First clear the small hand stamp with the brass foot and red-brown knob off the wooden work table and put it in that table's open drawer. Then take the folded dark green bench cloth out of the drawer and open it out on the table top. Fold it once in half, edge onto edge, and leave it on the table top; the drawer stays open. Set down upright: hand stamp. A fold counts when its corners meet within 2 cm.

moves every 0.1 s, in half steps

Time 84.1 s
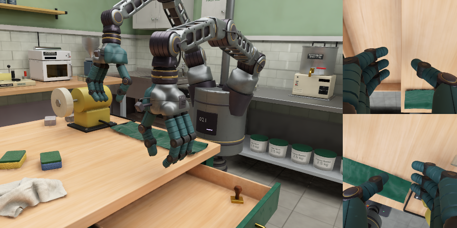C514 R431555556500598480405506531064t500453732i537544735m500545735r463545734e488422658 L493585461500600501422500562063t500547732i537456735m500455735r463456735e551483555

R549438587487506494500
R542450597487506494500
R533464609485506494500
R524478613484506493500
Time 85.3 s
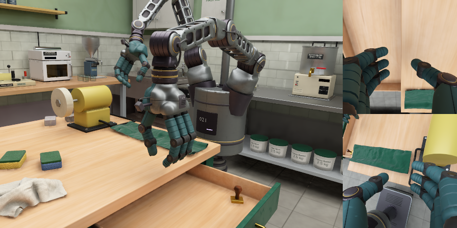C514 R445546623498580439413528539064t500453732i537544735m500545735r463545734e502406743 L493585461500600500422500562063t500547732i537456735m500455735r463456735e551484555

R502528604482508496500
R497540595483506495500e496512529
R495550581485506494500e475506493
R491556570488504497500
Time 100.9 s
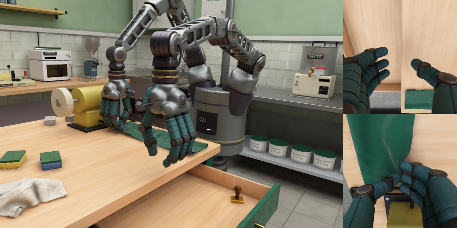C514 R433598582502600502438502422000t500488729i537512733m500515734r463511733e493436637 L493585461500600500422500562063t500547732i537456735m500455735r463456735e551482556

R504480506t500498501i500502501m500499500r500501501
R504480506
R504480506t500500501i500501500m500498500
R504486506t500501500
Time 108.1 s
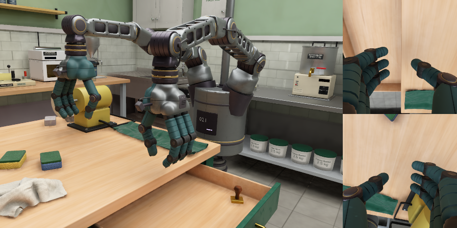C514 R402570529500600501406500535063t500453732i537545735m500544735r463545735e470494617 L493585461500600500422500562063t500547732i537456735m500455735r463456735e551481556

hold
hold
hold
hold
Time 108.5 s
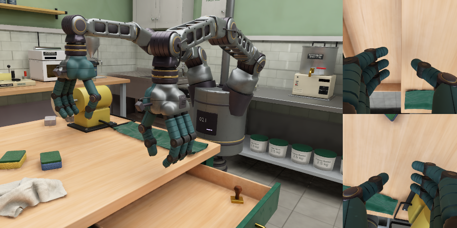C514 R402570529500600501406500535063t500453732i537545735m500544735r463545735e470494617 L493585461500600500422500562063t500547732i537456735m500455735r463456735e551481556

done
